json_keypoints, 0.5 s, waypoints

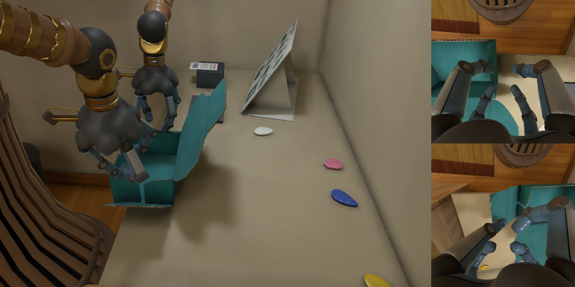R 430 -353 183, 4 17 -98, 74 66 14, 15, tips 0 0 179, 34 0 132, 0 35 132, -34 0 133. L 468 16 103, 0 -3 -100, -67 74 -2, 58, tips 0 39 179, 39 0 179, 0 -38 179, -39 0 179. Base. Camera 602 -1043 689, 4 85 -53, 100 -2 3
{"right": {"points": [425.0, -373.4, 301.4, 416.7, -364.5, 180.7, 442.8, -341.4, 185.8], "thumb": [0.0, -0.2, 179.0], "index": [34.4, 0.1, 132.5], "middle": [-0.4, 34.6, 132.3], "ring": [-34.1, 0.0, 132.6]}, "left": {"points": [468.6, 19.3, 222.8, 442.2, 44.5, 102.0, 494.3, -13.4, 103.7], "thumb": [0.0, 39.2, 179.1], "index": [39.1, -0.2, 178.8], "middle": [0.3, -38.4, 178.7], "ring": [-38.8, 0.2, 179.0]}, "base": [0.0, 0.0, 0.000]}

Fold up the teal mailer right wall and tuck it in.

{"right": {"points": [425.9, -373.7, 300.8, 352.6, -422.3, 167.6, 508.5, -283.9, 197.8], "thumb": [0.0, -109.6, 178.7], "index": [104.3, 0.1, 180.4], "middle": [-0.5, 104.4, 180.2], "ring": [-104.4, 0.0, 180.5]}, "left": {"points": [468.5, 15.7, 207.2, 437.2, 50.8, 87.3, 500.1, -18.6, 87.1], "thumb": [0.0, 39.8, 179.1], "index": [44.3, -7.0, 182.2], "middle": [5.3, -54.4, 183.7], "ring": [-39.4, 0.3, 179.1]}}
